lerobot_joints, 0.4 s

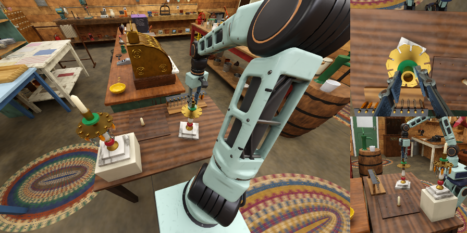R joints 50 22 42 102 -16 63 160, 472 -126 1074, -1 0 -100, -30 95 0, 34. Torso joints 388. Base. Camera -4 114 1523, 65 -18 -74, -27 -96 0
{"j1.pos": 49.8, "j2.pos": 21.9, "j3.pos": 42.1, "j4.pos": 102.1, "j5.pos": -16.3, "j6.pos": 62.7, "j7.pos": 160.4, "grip.pos": 24, "t1.pos": 388.0, "forward.pos": 0.0, "left.pos": 0.0, "turn_left.pos": 0.0}

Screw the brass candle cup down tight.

{"j1.pos": 51.3, "j2.pos": 22.3, "j3.pos": 44.1, "j4.pos": 102.1, "j5.pos": -17.3, "j6.pos": 62.9, "j7.pos": 148.7, "grip.pos": 28, "t1.pos": 388.0, "forward.pos": 0.0, "left.pos": -0.1, "turn_left.pos": 0.0}
